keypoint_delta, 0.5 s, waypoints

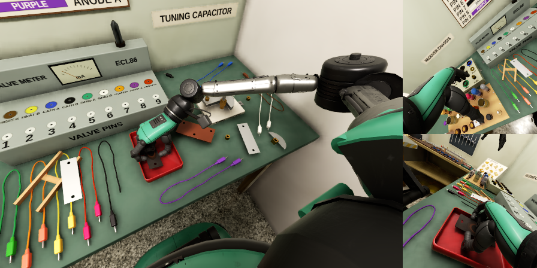R -110 444 220, -14 94 -32, -86 -28 -44, 19, tips 17 22 107, 17 70 108, 6 44 66, -10 42 59, -22 41 53. L -454 188 -25, 0 100 0, 46 0 -89, 96, tips 15 12 123, 21 -106 124, 4 -106 125, -13 -107 122, -28 -104 102. Base. Head -28 47. Camera 1260, 6 81 58, 100 -7 0

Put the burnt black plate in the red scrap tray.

R500503500496498498504500502t500500499i500499500m500500500r500500500l500500500 L500500500 B500500500
